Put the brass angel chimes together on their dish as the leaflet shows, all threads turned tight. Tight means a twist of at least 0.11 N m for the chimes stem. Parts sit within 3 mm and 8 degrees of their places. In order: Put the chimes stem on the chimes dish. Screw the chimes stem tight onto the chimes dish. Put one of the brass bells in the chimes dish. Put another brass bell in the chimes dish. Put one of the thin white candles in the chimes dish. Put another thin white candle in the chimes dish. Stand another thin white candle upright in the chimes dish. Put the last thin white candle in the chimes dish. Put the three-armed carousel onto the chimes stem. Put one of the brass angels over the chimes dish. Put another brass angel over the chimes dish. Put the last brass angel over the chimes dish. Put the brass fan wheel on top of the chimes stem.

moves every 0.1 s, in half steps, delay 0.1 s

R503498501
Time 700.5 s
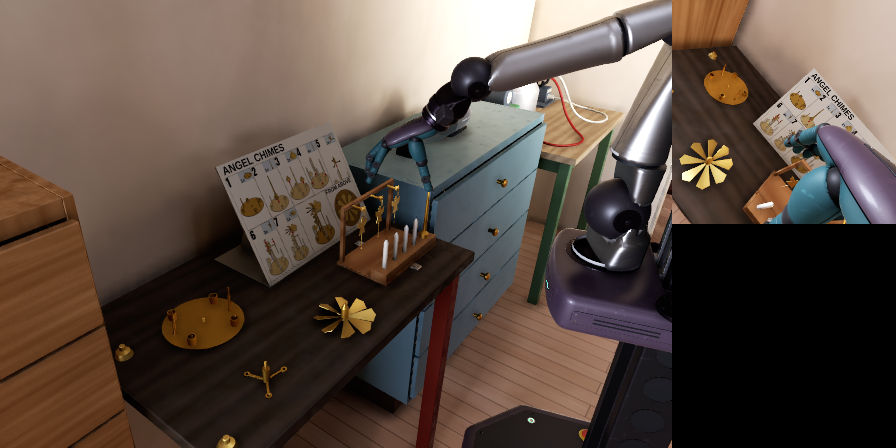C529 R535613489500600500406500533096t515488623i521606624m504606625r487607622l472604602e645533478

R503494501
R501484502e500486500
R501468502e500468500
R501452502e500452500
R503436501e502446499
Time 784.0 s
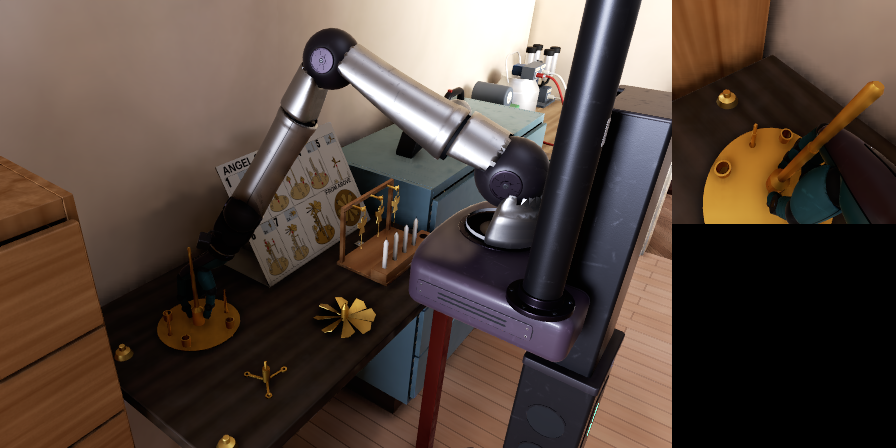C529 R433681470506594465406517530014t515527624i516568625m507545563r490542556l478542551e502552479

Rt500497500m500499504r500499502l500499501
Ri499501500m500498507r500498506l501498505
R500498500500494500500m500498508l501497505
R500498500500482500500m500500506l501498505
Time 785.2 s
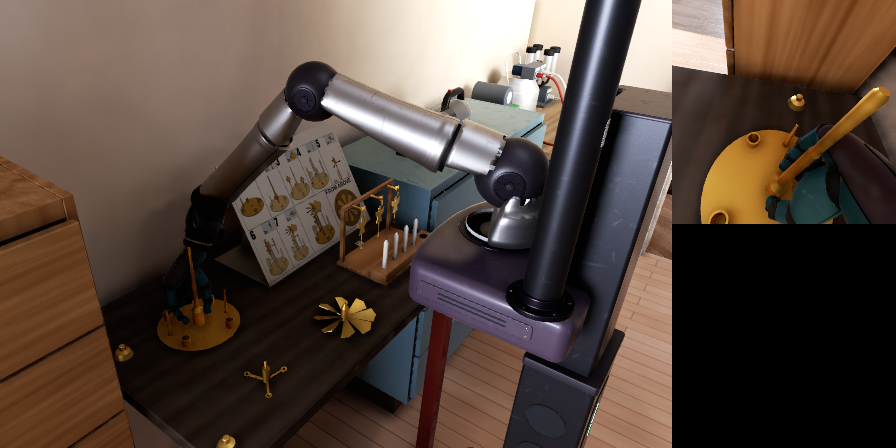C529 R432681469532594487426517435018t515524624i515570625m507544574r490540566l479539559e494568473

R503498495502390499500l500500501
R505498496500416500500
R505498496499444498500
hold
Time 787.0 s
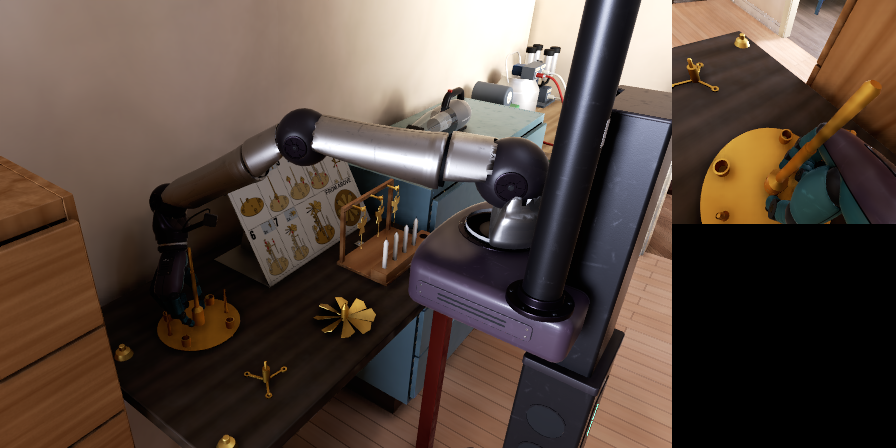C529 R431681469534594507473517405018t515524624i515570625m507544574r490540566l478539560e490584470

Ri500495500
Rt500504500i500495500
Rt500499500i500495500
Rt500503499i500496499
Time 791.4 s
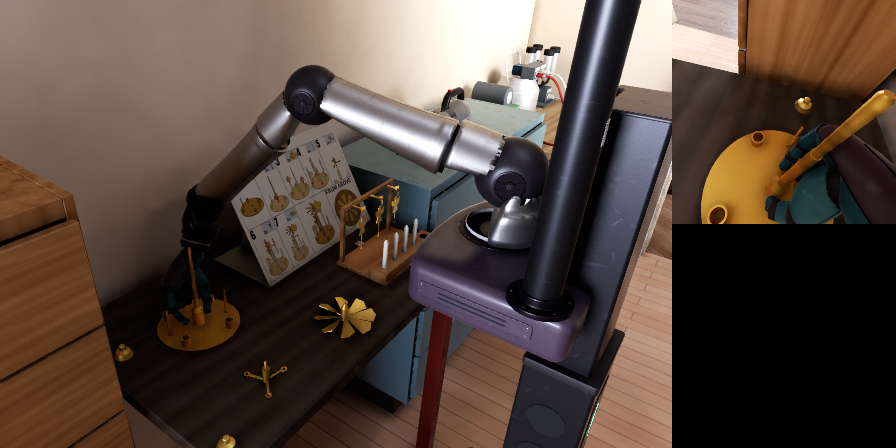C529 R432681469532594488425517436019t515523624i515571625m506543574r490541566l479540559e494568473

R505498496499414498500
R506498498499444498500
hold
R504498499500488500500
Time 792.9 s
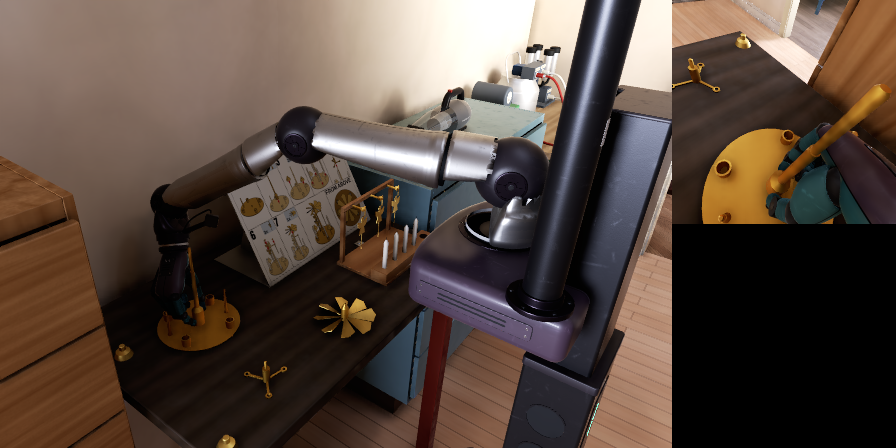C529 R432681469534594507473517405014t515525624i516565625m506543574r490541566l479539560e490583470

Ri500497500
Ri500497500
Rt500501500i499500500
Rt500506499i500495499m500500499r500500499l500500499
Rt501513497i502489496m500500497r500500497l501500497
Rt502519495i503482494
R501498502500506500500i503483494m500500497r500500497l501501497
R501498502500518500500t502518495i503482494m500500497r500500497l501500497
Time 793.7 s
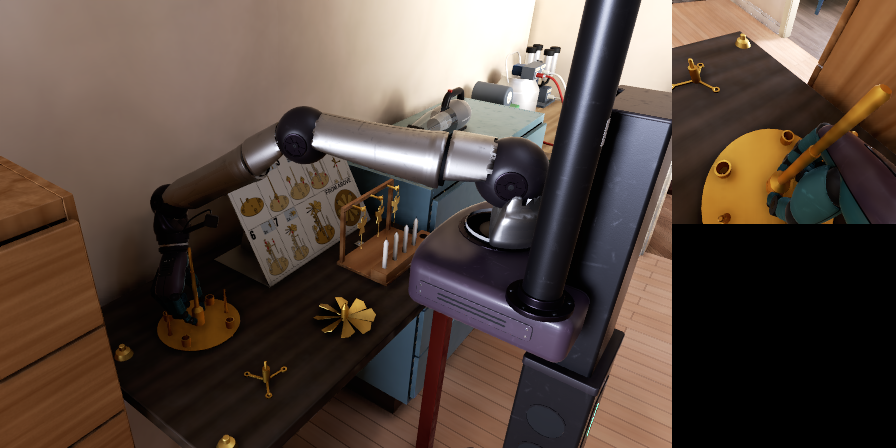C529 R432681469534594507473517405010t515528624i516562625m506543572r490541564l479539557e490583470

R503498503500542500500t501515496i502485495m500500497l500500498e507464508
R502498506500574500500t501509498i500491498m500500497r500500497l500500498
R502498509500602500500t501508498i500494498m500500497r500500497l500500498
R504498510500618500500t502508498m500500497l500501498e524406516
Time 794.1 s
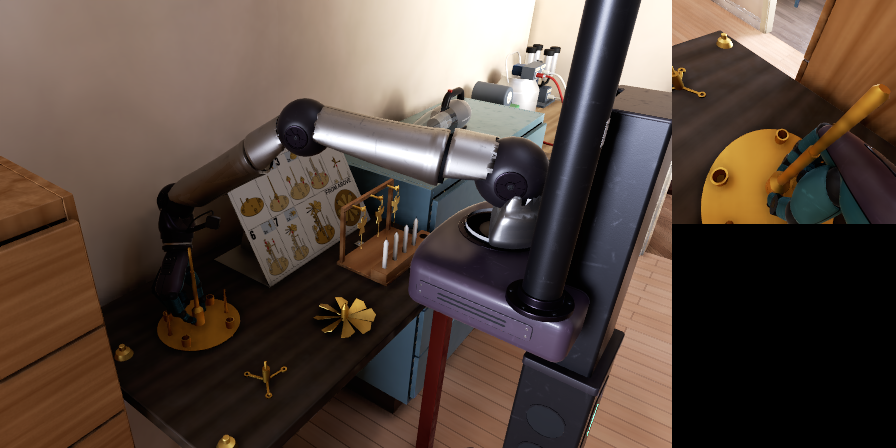C529 R432681469535594501456517412010t515528624i516562625m506543568r490540561l479539555e491578471

R505498509500626500500m500500497r500501497l500501498e526406509
R508498509500628500500t502511498i501492498e528410502
R509498508500628500500t502514497i501491497m500501498l500501499e530420504
R511498506500626500500t503516496i502489497r499501499l500501499e529432509
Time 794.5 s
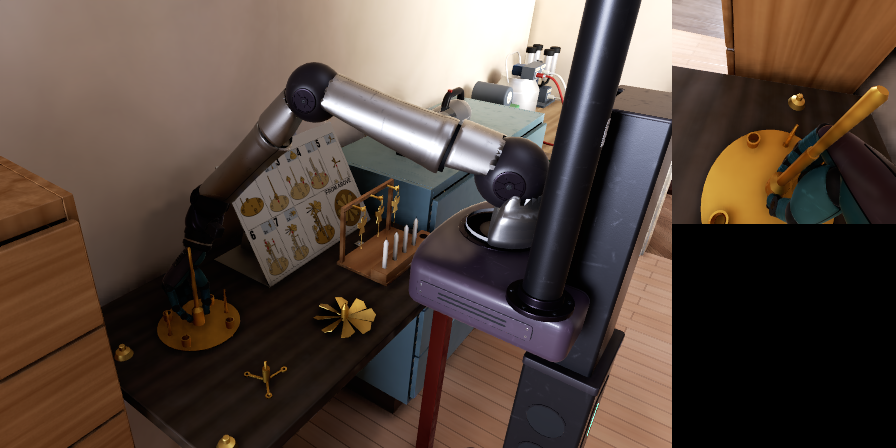C529 R432681470528594479411517457011t515526624i516561625m507543564r491541557l479540552e495563474

R511498506500612500500t503518495i502487496m500501499e527448516
R511498504500586500500t504520494i503486495m500501499r499501499e524466524
R508498501502556499500t504521494i502485494r500501499e518482524
R507498499502530499500t504520494i502484494
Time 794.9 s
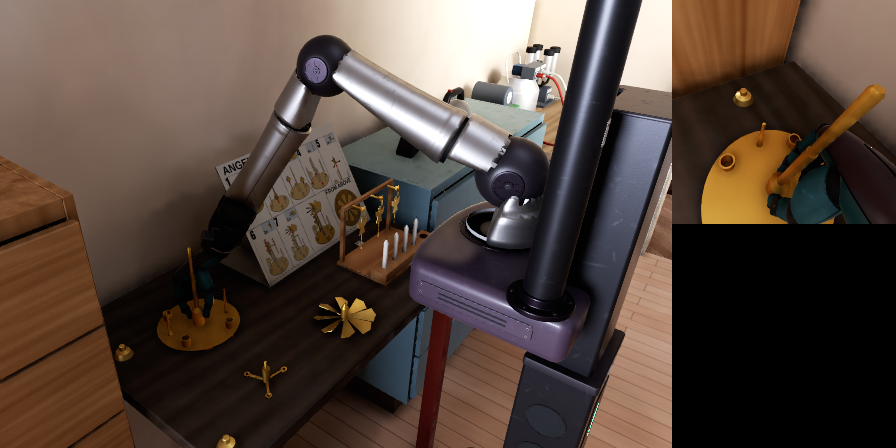C529 R432681470510593466403517517011t514527624i516561625m507545563r490542556l478541551e500554476

R504498499
Rt504516495i502486495
Rt504510498i501492498
Rt504512497i502490497
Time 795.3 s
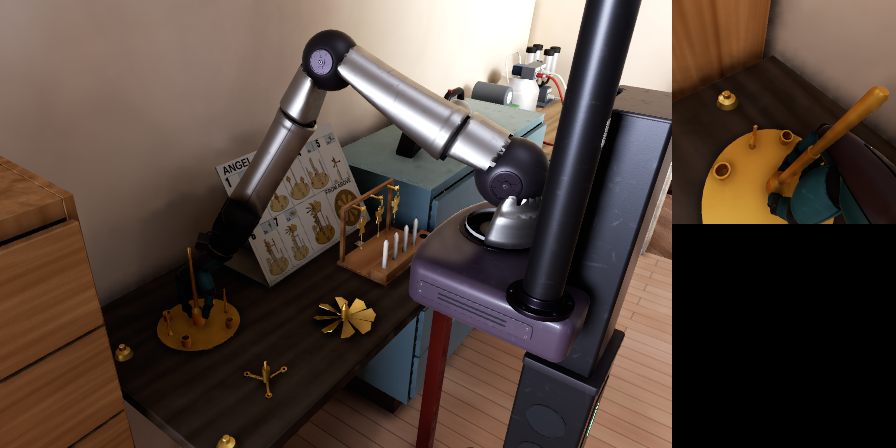C529 R432681470506594466406517530010t514528624i515561625m507545563r490543556l478541551e502553479

Rt504514496i502488496
Rt502507498i501494498
Rt499500500i499500500
Rt500498500i500502500
Rt500496500i500504500
Rt501496500i500504500
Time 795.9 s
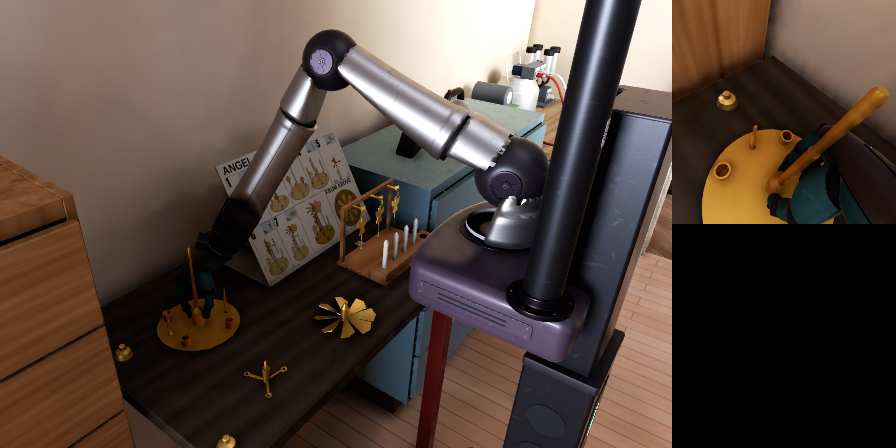C529 R432681470506594466406517530013t514526624i515563625m507545563r490543556l478541551e502553479

Rt500497500
Rt501499500i500503500m500499505r500500503l500500503
Ri500503500m500498507r500499504l500499503
R503498500500494500500m500499508r500498507l501498506
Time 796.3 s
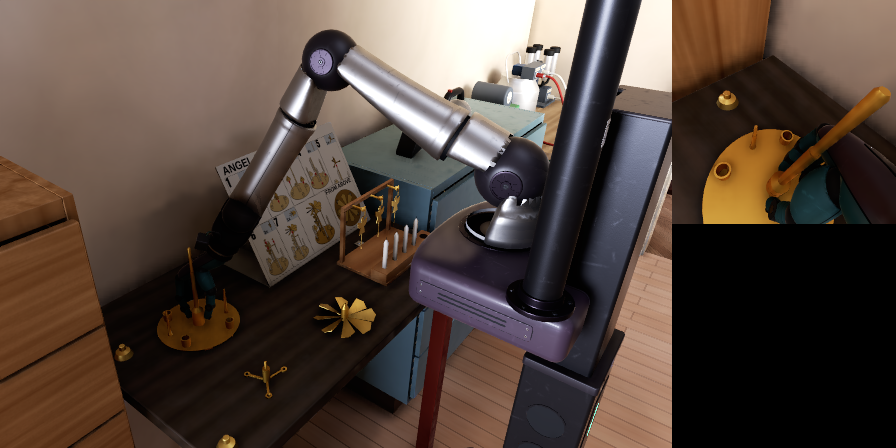C529 R432681470506594466406517530019t515523624i515568625m507544565r490542558l478541552e501553479

R503498500500482500500m500500506r500499504
R500498497500456500500i500501500m500500505r500500504l500500503
R497498497500424500500t500501500m500500502r500500502l500500502
R496498495500398500500m500500502r500500502l500500502e472546477
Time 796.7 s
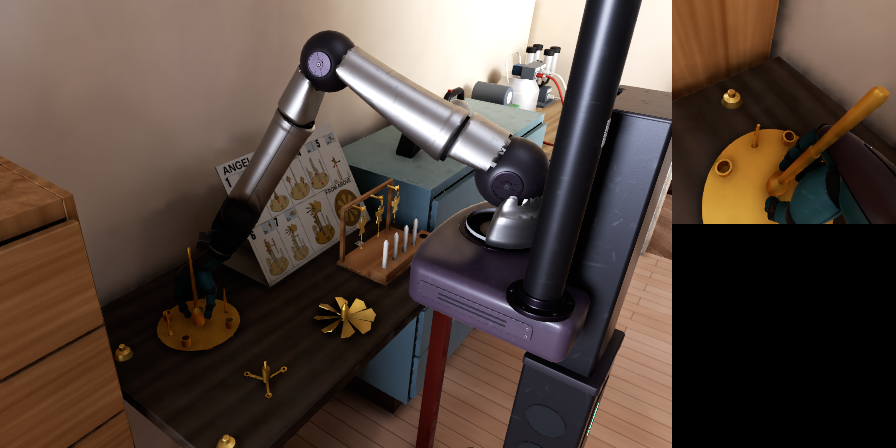C529 R432681470509594466404517522019t515523624i515570625m507544573r490541563l479540557e500553477

R499498496500382500500r500500502
R500498494500374500500r500499501
R502498496500372500500r500499501e468590491
R503498495500372500500
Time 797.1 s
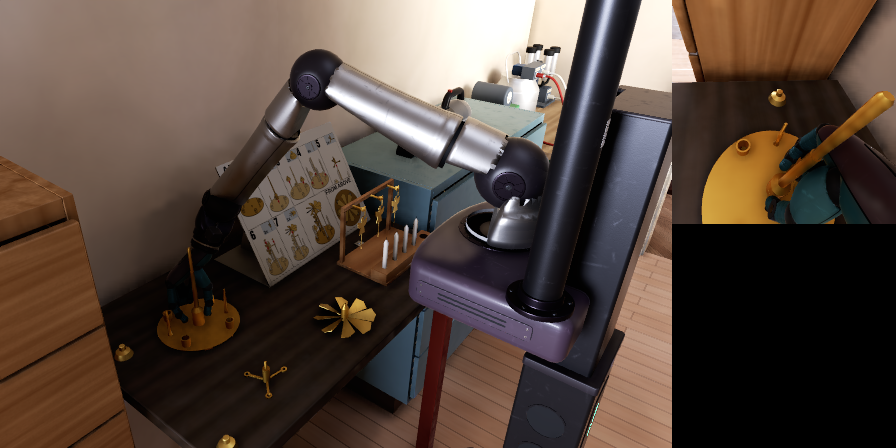C529 R432681469526594477408517464019t515523624i515571625m507543574r490541565l478539559e496561474

R505498493502374499500
R505498493502388499500
R505498496500414500500
R503498497499444498500
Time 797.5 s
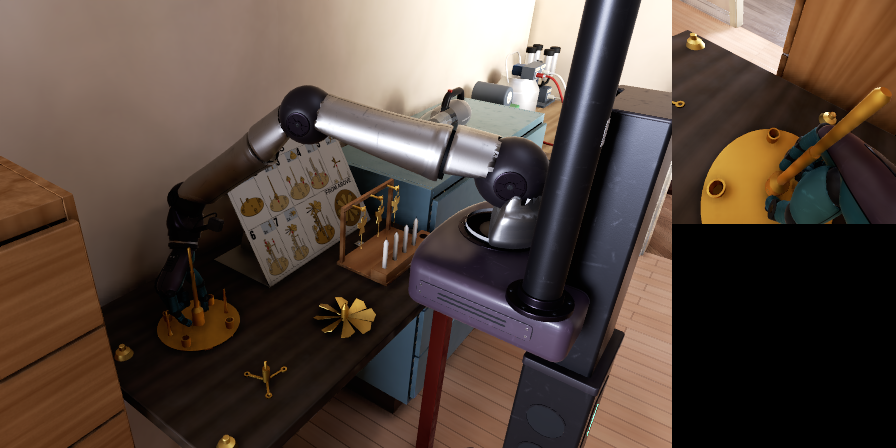C529 R432681469534594499452517414019t515523624i515571625m507543574r490540566l479539559e491576471

R504498499499470498500
hold
hold
hold
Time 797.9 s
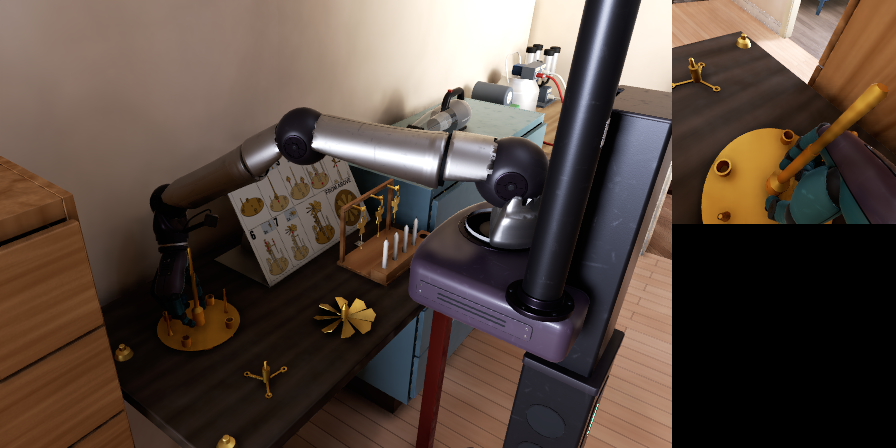C529 R432681469534594508475517405019t515523624i515571625m507543574r490540566l479539559e490583470

hold
Rt500504500i500496500
hold
Rt500504500i500496500
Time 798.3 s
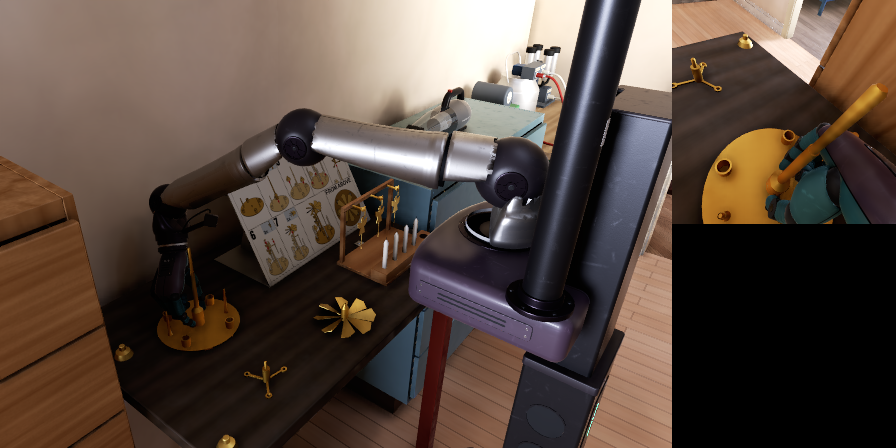C529 R432681469534594508475517405016t515525624i515569625m507543574r490540566l479539559e490584470

Rt500503500i500496500
Rt500501500i500496500
Rt500498500i500496500
Rt500502499i500498499
Rt501511497i501491497m500500498r500500498l500500499
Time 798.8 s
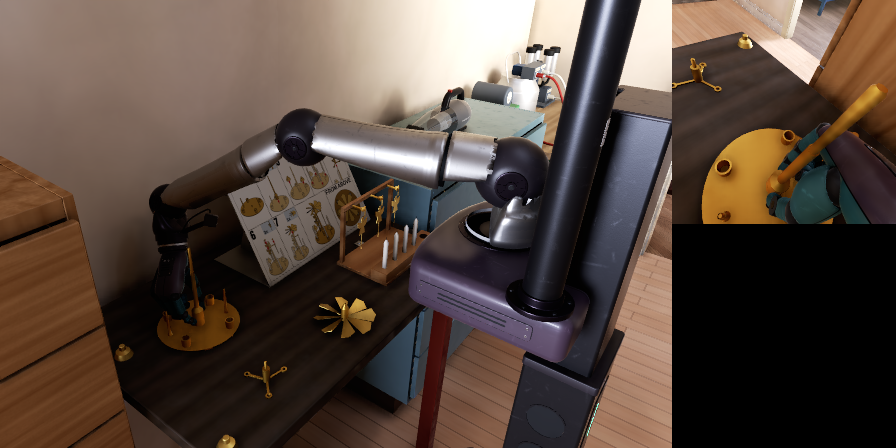C529 R432681469534594508475517405013t515526624i515564625m507543574r490540566l479539559e490584470

Rt501518495i502484494m500500497r500500497l501500497
Rt502519495i503482494
R503496500500506500500m500500497r500500497
R501496502500518500500m500500497r500500497l500500498
R503498503500544500500m500500497l500500498
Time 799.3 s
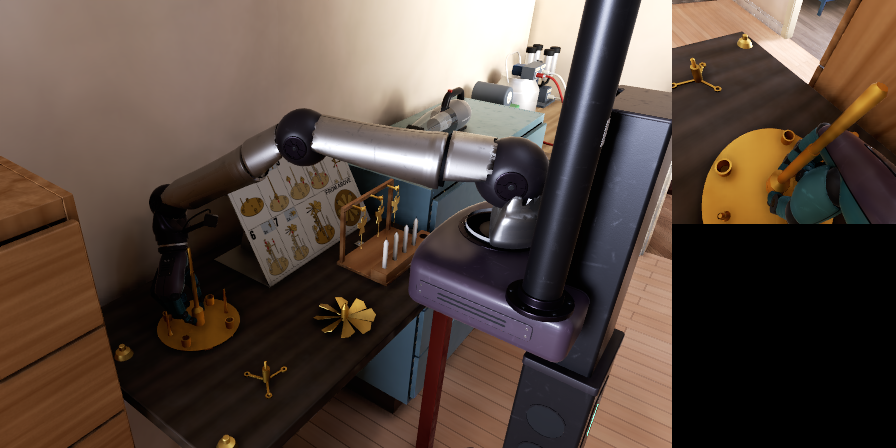C529 R432681469534594507474517405009t515529624i516563625m507544571r490540563l479540556e490583470

R502498506500576500500m500500497r500500497l500500498
R504498507500602500500m500500497l500501498e519412516
R505498509500618500500t502518494i502484494m500500497r500501497l500501498
R506498510500626500500
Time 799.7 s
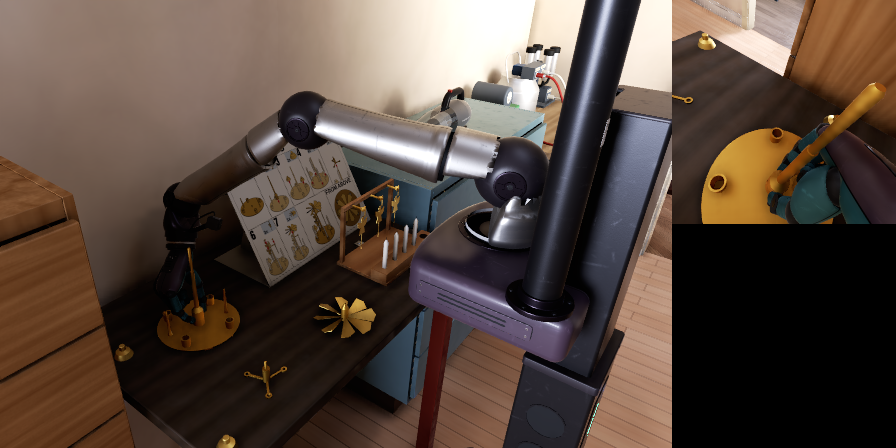C529 R432681469535594496445517419009t515529624i516562625m507544567r490540559l479540554e492575473

R508498509500630500500t503519494m500500497l500501498
R508498509500630500500r500501499
R509496508501628502500e531428508
R510498505500612500500m499501499r499501499
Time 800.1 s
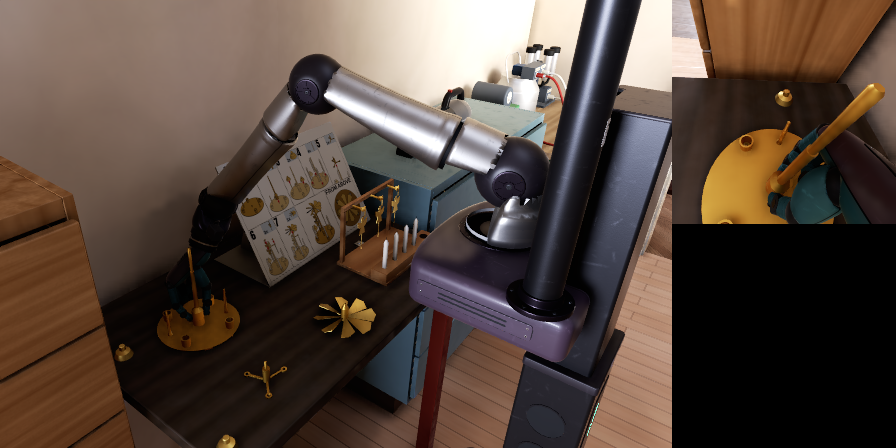C529 R432681470524593474405517472010t514528624i516562624m507544564r490541557l478541552e497560475

R511498504502588499500
R511498504502558499500
Rt504519494r500502499
hold
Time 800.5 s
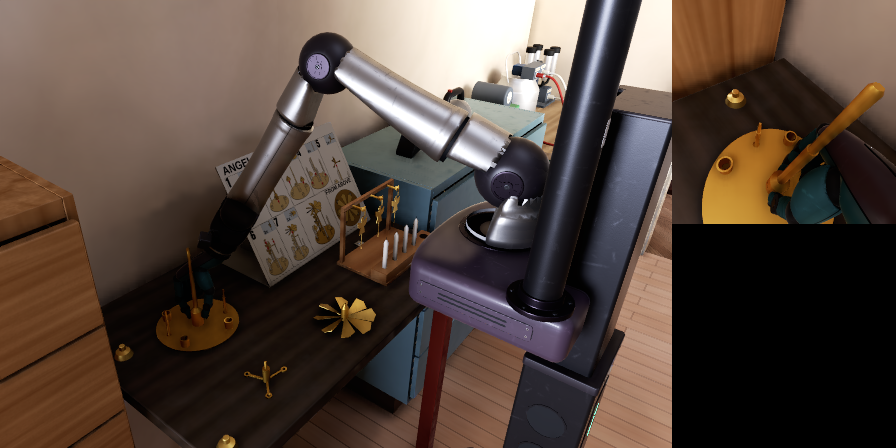C529 R432681470507594465405517526010t514529624i515562624m506545563r490542556l478541551e501553478

R506498500500504500500
hold
hold
hold
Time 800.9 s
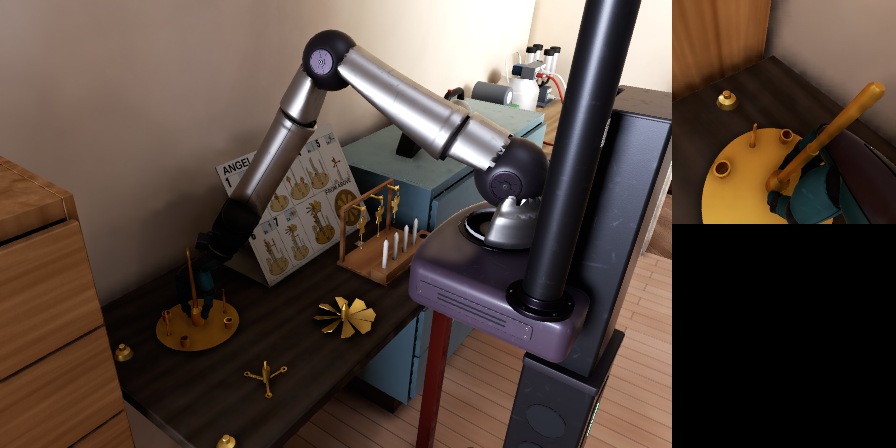C529 R432681470506594465406517530009t515529624i515563625m506545563r490543556l478541551e502553479

Rt501509498i501492498
Rt500499500i500499500
Rt500498500i500502500
Rt500496500i500504500
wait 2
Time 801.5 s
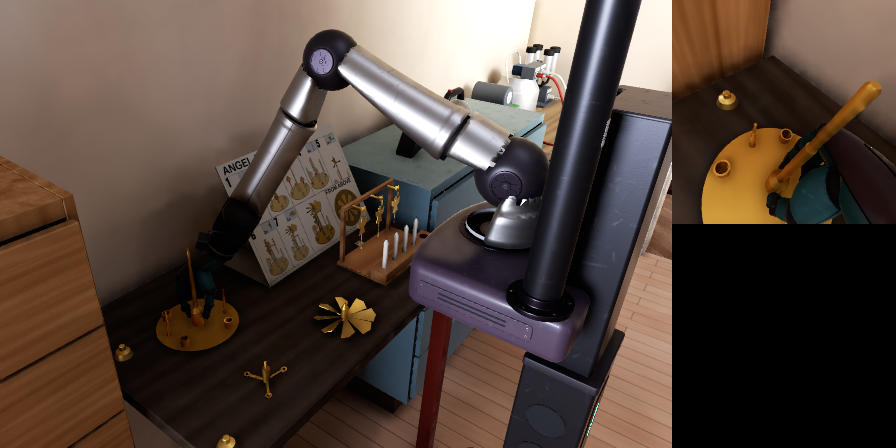C529 R433681470506594465406517530014t515526624i515566625m506545563r490543556l478541551e502553479

Rm500500501r500499501l500500501
Rt500499500i500501500m500499505r500498504
R502498499500494500500t500499500i500502500m500498507r500499503l501498505
R500496497500482500500m500498505r500498506l500499503
R497496497500456500500m500498504r500500504l501497504
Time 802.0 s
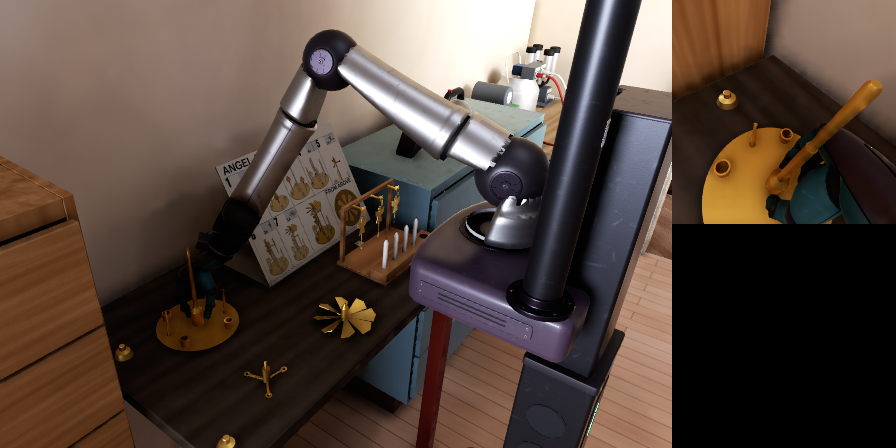C529 R433681470506594465406517529017t515525624i515569625m506543567r490542559l478541553e502553479

R495498497500426500500i500501500m500500502r500500504l501498503
R495498497500398500500m500500502r500500502l501499503
R497498497500382500500m500500502r500500502e470564486
R502498496500376500500m500500502r500500502
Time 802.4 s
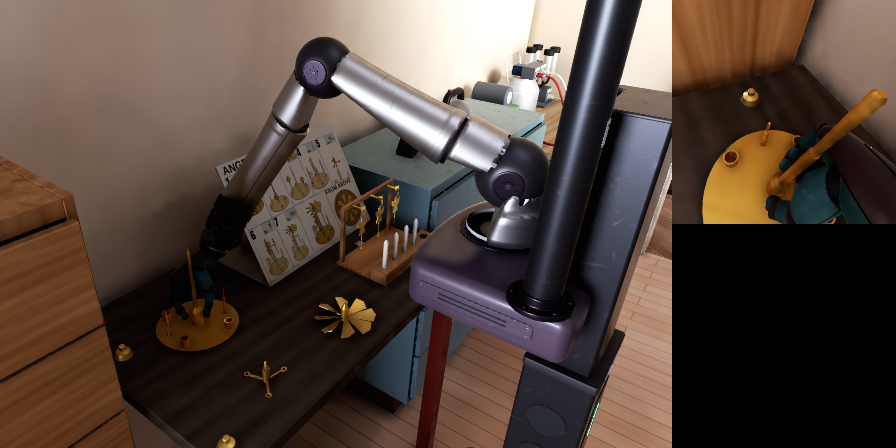C529 R431681470517594469401517497017t515524624i515570625m506542571r490541564l479538558e498556475

R503498495500372500500t500499500m500501502r500500502l500501501
R502498493500372500500r500499501
R503498495502374499500
R505498496502390499500m500501501l500500501
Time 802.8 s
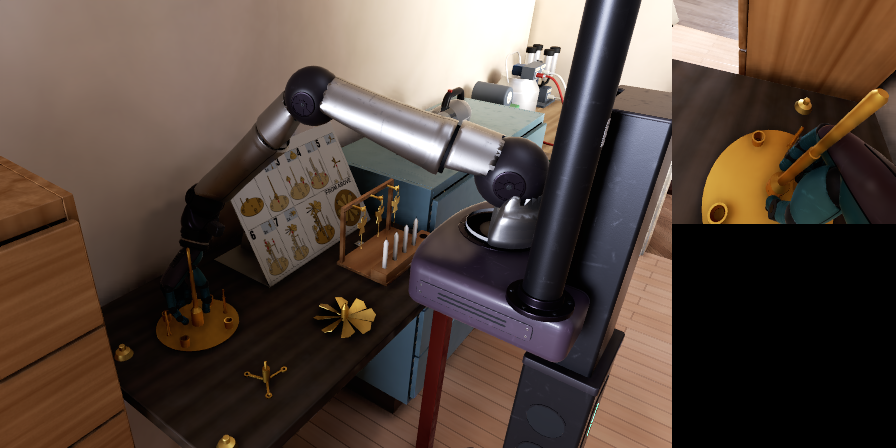C529 R431681469532594487426517435018t515524624i515571625m506542573r490541566l479539559e494568473

R505498496500416500500
R505498496500444500500
R504498499
hold
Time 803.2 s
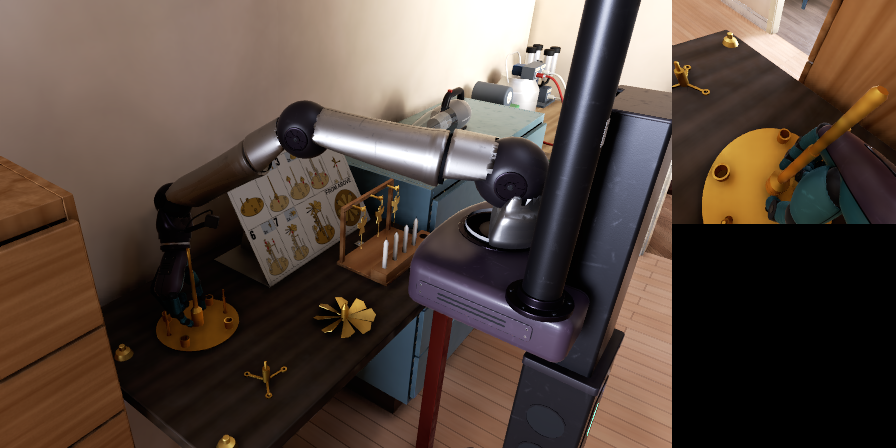C529 R431681469534594507470517406019t515523624i515571625m506543574r490540566l478539560e491582470

hold
hold
hold
Rt500503500i499496500
hold
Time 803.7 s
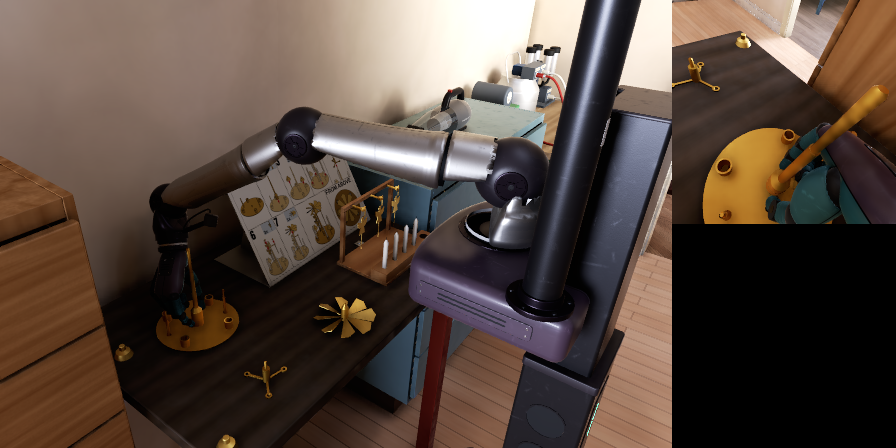C529 R432681469534594508474517405019t515523624i515571625m506543574r490540566l478539560e490583470

Rt500503500i500496500
Rt500503500i500496500
Ri500496500
Rt500503500i500496500
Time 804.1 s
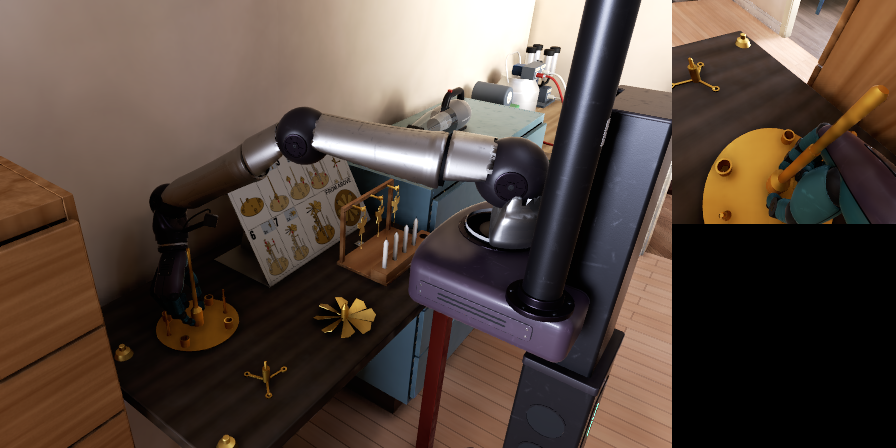C529 R432681469534594508473517405013t515527624i515567625m506543574r490540566l478539560e490583470

Ri500501500
Rt500499500i500499499
Rt500506499i501491498m500500499r500500499l500500499
Rt501514496i502484495m500500497r500500497l501500497
Rt502518495i503480494
Rm500500497r500500497l501501497
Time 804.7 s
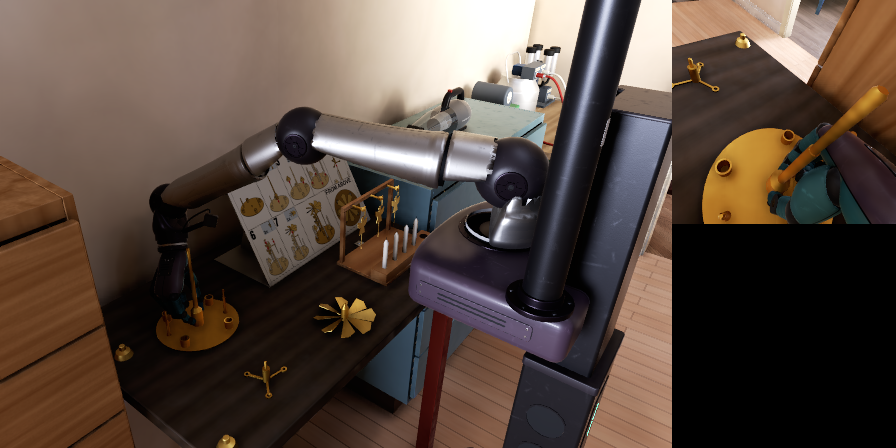C529 R431681469534594508473517405009t515529624i515563625m506543572r490540564l479539558e490583470

R504498502500506500500t502518495m500500497r500500497l501500497
R504498502500518500500m500500497l501500498
R504498505500542500500t502518494m500500497r500500497l500500498e504466507
R502498506500574500500m500500497r500500497l500500498
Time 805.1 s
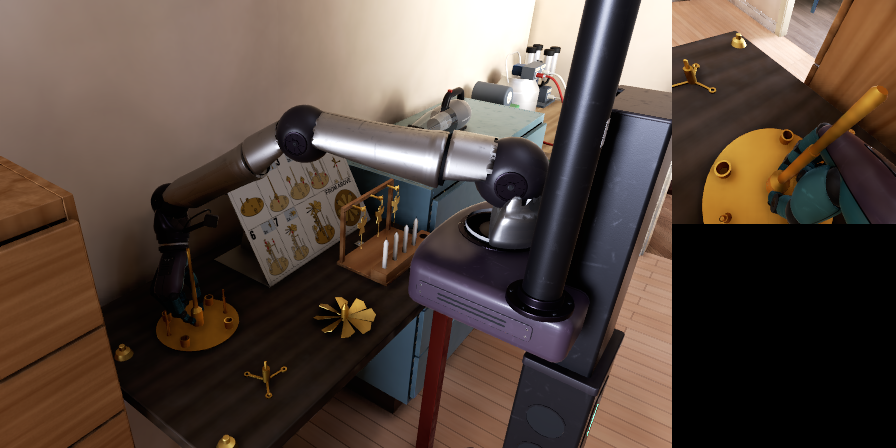C529 R431681469534594506469517407009t514530624i515563625m506544569r490540561l479539555e491582471

R504498507500602500500
R505498509500618500500m500500497r500501498l500501498
R508498509500626500500e528404511
R509498508500628500500e528412505
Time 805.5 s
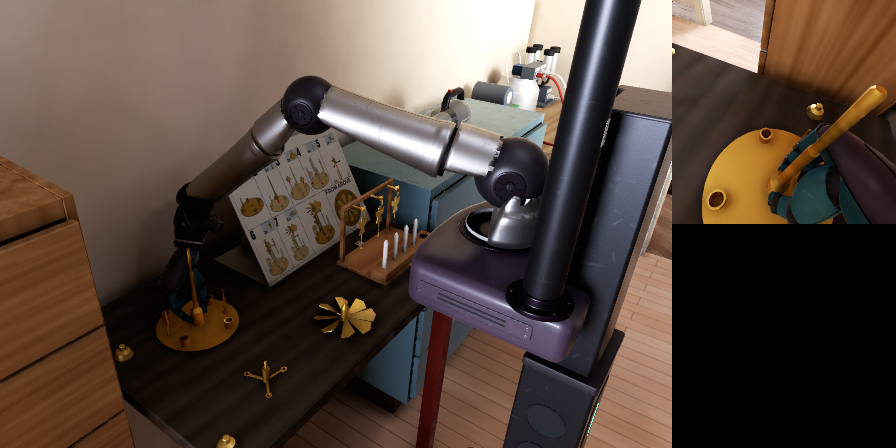C529 R431681469532594487426517435009t514529624i515562625m506544565r491540558l479540552e493570473

R511498506500628500500t504519494m500501498r499501499l500501499e528420502
R511498506500626500500e529432509
R511498504500612500500e527448516
R511498501500586500500r500502499
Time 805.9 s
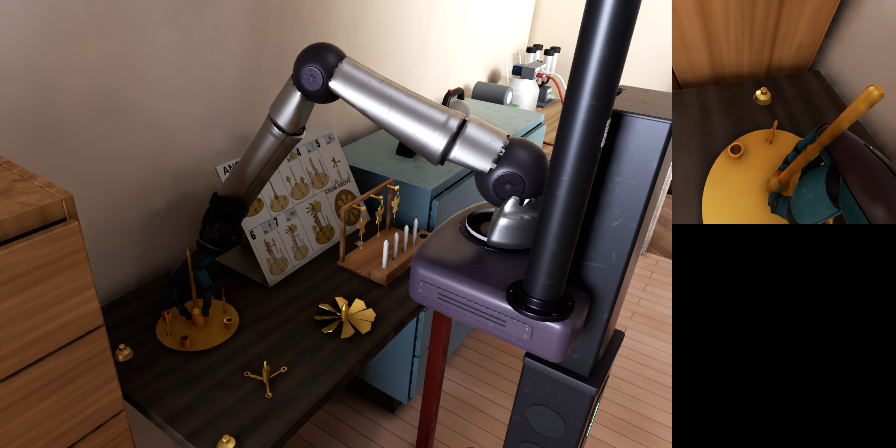C529 R432681470516594469401517498010t514529624i515562625m507545563r490541557l478541551e498557475

R510498499502556499500
R507498499502530499500
hold
hold
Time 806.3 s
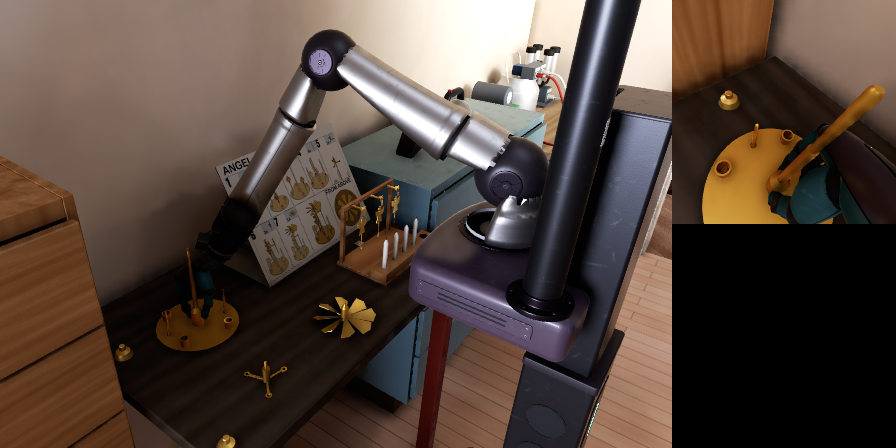C529 R432681470506594466406517529009t514530624i515563625m507545563r490543556l478541551e501553478

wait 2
Rt503513496i502486495
Rt501505499i501495499
Rt500499500i500501500
Rt500497500i500503500
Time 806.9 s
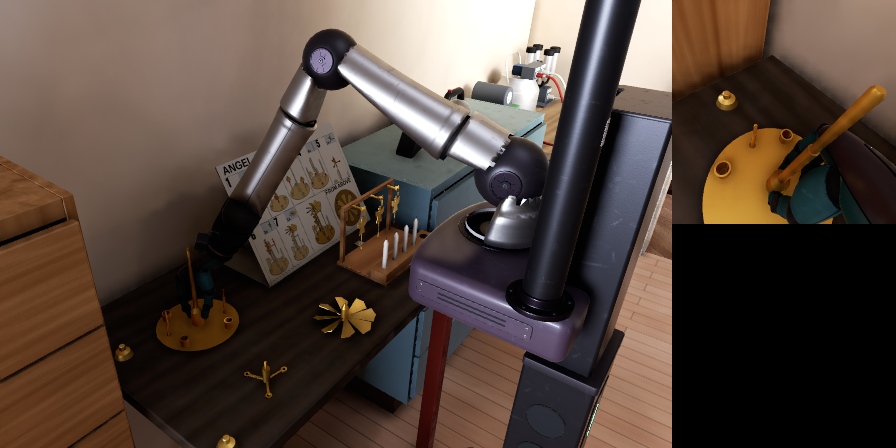C529 R432681470506594466406517530011t514529624i515565625m507545563r490543556l478541551e502552479

Rt500495500i500504500
Rt501494500i500505500m500499505r500498503l500500503
Rt501497500m500498507r500498506l500499503
Ri500502500m500499509r500499504l501498506
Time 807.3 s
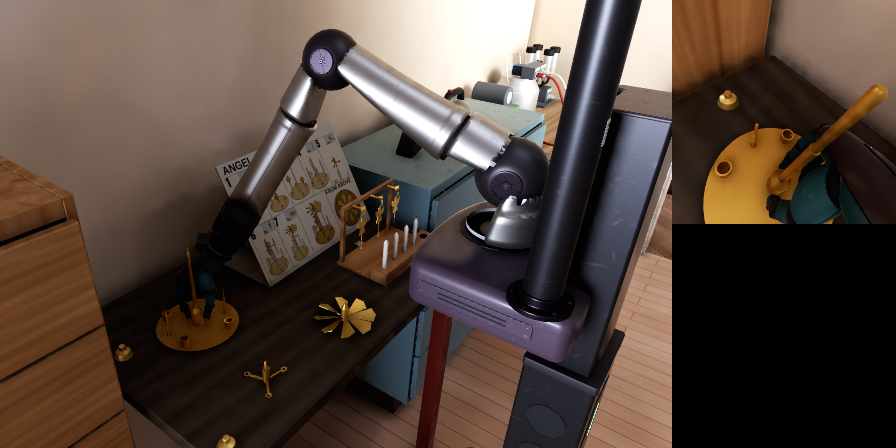C529 R432681470506594466406517530018t515524624i515569625m507544565r490542558l478541553e502553479

R503498500498498501500m500500506r500500502
R500498500498486501500t500500501m500500502r500500502l500500503
R499498498498466501500m500500502l500500502
R495498497500428500500m500501502r500500502l500500502
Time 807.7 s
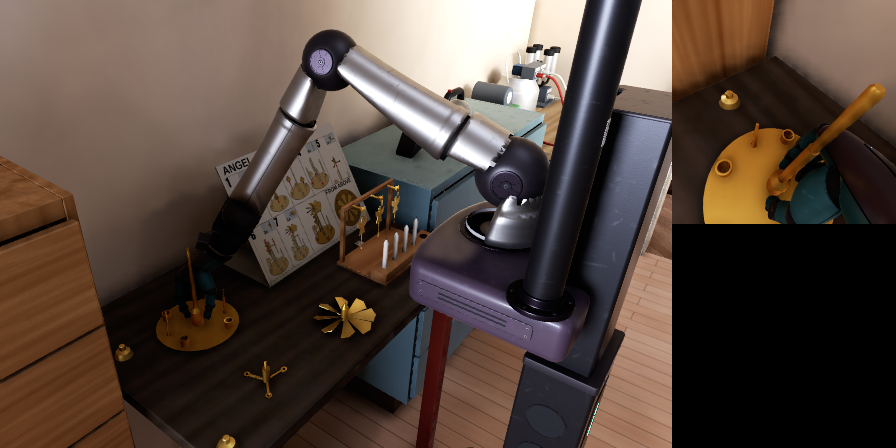C529 R432681470507594466405517526018t515523624i515571625m507543572r490541562l478540557e501553479

R495498494500394500500m500501502r500500502
R495498494502366499500r500500502e465572480
R500500494502352499500r500500502e464592486
R503500495502348499500
